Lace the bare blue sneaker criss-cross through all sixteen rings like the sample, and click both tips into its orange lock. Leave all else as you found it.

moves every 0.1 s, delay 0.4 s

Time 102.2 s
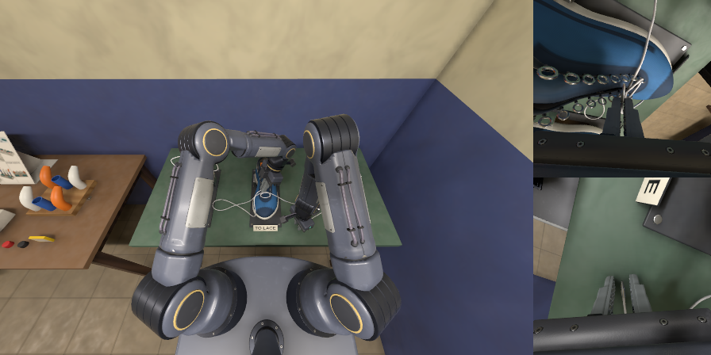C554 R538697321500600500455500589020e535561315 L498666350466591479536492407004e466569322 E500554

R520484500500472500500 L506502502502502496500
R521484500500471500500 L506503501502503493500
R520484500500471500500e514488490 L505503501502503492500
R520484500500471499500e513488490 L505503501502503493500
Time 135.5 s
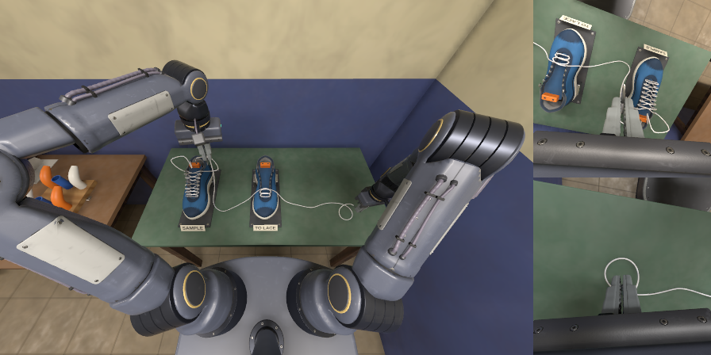C554 R597676328490599501401490490003e580548300 L457605341493600500406493467004e418537276 E500554

R461519488497529498500 L519533497501468498500
R458515493498526499500 L519533497501468498500
R456512496499524499500 L520532496502468498500e507506518
R455509500499522498500 L521533496502469499500
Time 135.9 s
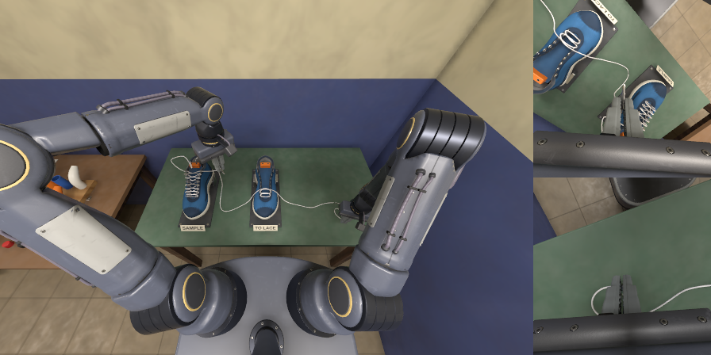C554 R582686320493600501407493535003e573552307 L464619341495600499430496429004e420539282 E500554

R453507503499520498500 L522533497501470500500
R452506504500519498500 L523531502500471503500
R452506504500519498500 L526530507499473506500
R454506504500519498500e432509498 L528527514498476510500
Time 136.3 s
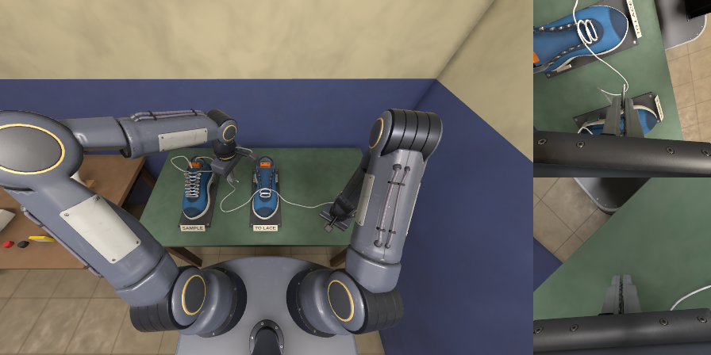C554 R564692319496600500425497566003e562555313 L473633340498600499468499405004e424541290 E500554

R457506504500518499500e428511492 L529526519496479513500
R473507503500512499500e455510494 L528524521495482515500
R489507501500505500517e487508501 L528524522494484515500
R499505500e505505505 L524522518495488513500
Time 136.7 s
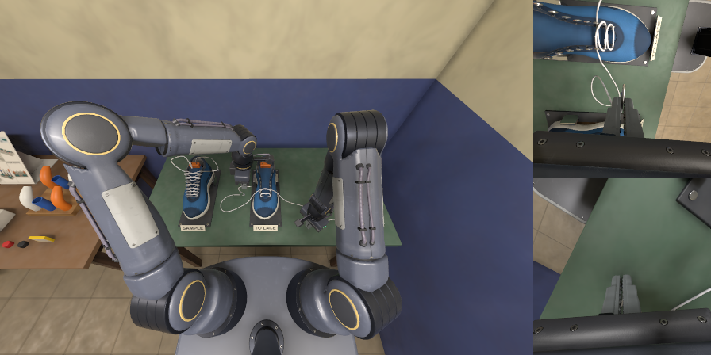C554 R542695321500600500448500586003e538558315 L485648344488599494510495401004e437547304 E500554

Re505502504 L518521513497491509500
L510519508499495505500
L505516503500498502500
L502510500
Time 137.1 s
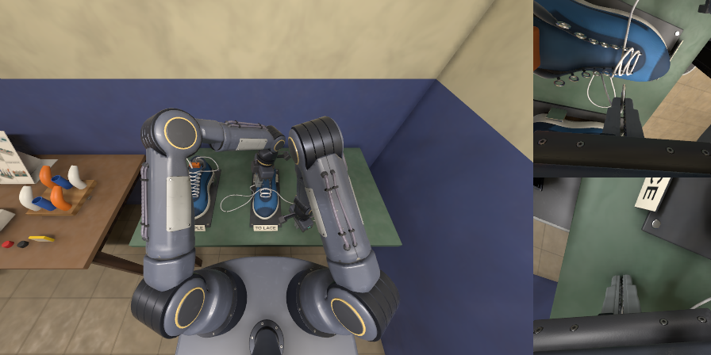C554 R537698321500600500455500589017e527561313 L495658352471594481532491406004e458562318 E500554

hold
hold
hold
hold
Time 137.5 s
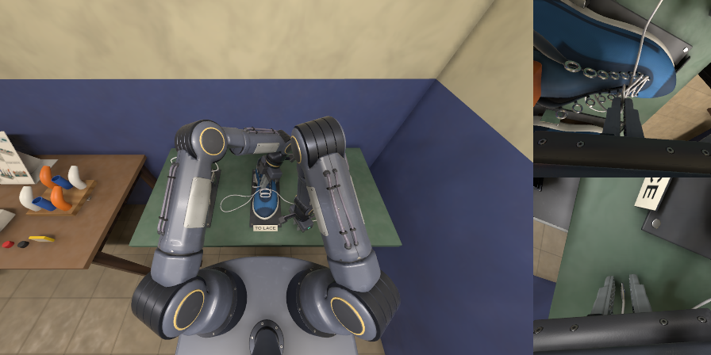C554 R537698321500600500455500589020e528562314 L498663354468593480536492407004e465569322 E500554

hold
R501500499
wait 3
R500491499e489494491 L502501500
R502482499500498500494e484488484 L504502501
